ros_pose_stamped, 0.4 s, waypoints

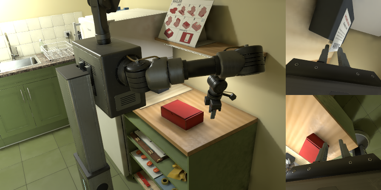R 497 -217 177, 14 24 -96, -54 -79 -28, 34. L 657 428 91, 75 36 -56, 50 24 83, 27. Base. Camera -344 -984 843, 45 78 -43, 84 -53 -8
right_pose: {position: {x: 0.4968, y: -0.2174, z: 0.1773}, orientation: {x: -0.946, y: 0.291, z: -0.031, w: 0.138}}
right_gripper: {position: 0.0342}
left_pose: {position: {x: 0.6572, y: 0.4278, z: 0.0905}, orientation: {x: 0.468, y: 0.749, z: 0.398, w: 0.249}}
left_gripper: {position: 0.0271}
base: {forward: 0.0000, left: 0.0000, turn_left: 0.000}

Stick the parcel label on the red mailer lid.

right_pose: {position: {x: 0.4970, y: -0.2173, z: 0.1770}, orientation: {x: -0.946, y: 0.291, z: -0.031, w: 0.138}}
left_pose: {position: {x: 0.6574, y: 0.4278, z: 0.0903}, orientation: {x: 0.468, y: 0.749, z: 0.398, w: 0.249}}
left_gripper: {position: 0.0001}
base: {forward: 0.0001, left: 0.0000, turn_left: 0.001}
